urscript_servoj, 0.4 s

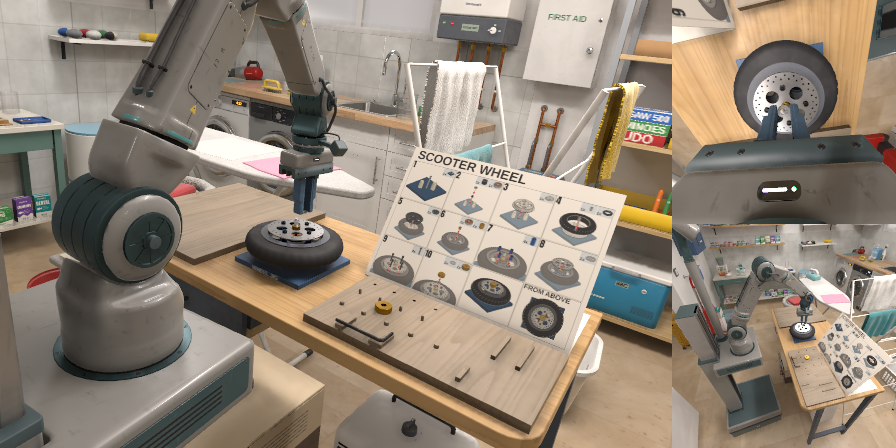R joints 5 27 14 106 -8 48 -66, 541 53 135, 0 0 -100, -98 19 0, 18. Torso joints 551. Base. Camera -304 -490 482, 82 45 -35, 51 -85 10
servoj([0.0818, 0.4639, 0.2418, 1.8570, -0.1452, 0.8424, -1.1487])
rq_move(214)
set_torso([0.551])
set_base([0.000, 0.000, 0.0000])

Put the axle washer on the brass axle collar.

servoj([0.0596, 0.4674, 0.2474, 1.8480, -0.1443, 0.8489, -1.1233])
rq_move(255)
set_base([0.000, 0.000, -0.0002])
